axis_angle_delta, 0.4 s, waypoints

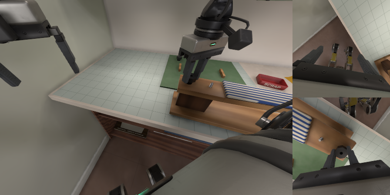R 292 -284 144, 0 0 -100, 3 100 0, 34. L 393 92 204, 0 0 -100, 0 -100 0, 110. Base. Camera 112 -34 330, 62 -30 -72, -43 -90 0

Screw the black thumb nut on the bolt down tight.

right position: 0.0 0.0 -0.5; rotation: 0.00 0.00 -1.00 11.4; gripper: 2.4
left position: 0.1 0.0 0.0; rotation: 0.37 0.92 0.11 0.1
base: 0.0 0.0 0.0
